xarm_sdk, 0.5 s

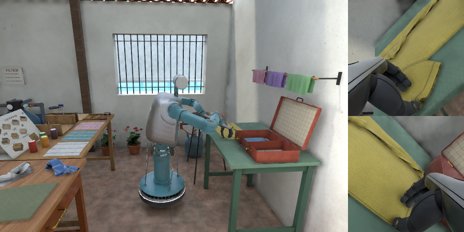R 574 -143 16, 3 0 -100, 100 4 3, 33, tips 14 23 124, 21 70 126, 4 71 125. L 477 153 15, 4 0 -100, -100 -3 -4, 32, tips 15 -24 124, 21 -71 126, 4 -71 125. Base. Camera 44 -1812 682, 4 96 -27, 100 -4 0
right.set_servo_cartesian([573.9, -143.4, 15.9, 178.1, 0.3, 92.4])
right.set_gripper_position(290)
right.move_thumb(14.5, 22.7, 124.0)
right.move_index(21.0, 70.5, 125.6)
right.move_middle(3.8, 70.6, 125.3)
left.set_servo_cartesian([477.1, 152.8, 15.4, -178.0, 0.0, -88.0])
left.set_gripper_position(284)
left.move_thumb(15.3, -23.5, 123.8)
left.move_index(21.0, -70.7, 125.6)
left.move_middle(4.0, -70.6, 125.1)
base.move(0.0, 0.0, 0.0)

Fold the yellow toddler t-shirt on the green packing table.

right.set_servo_cartesian([575.7, -143.7, 12.3, 178.2, 0.4, 92.4])
right.set_gripper_position(190)
right.move_thumb(15.5, 29.1, 124.6)
right.move_index(21.0, 64.5, 125.6)
right.move_middle(3.8, 65.6, 125.3)
left.set_servo_cartesian([478.4, 153.1, 12.5, -178.1, 0.1, -88.0])
left.set_gripper_position(211)
left.move_thumb(14.9, -28.1, 124.2)
left.move_index(21.0, -67.1, 124.9)
left.move_middle(4.0, -65.6, 125.1)
base.move(0.2, 0.0, 0.0)
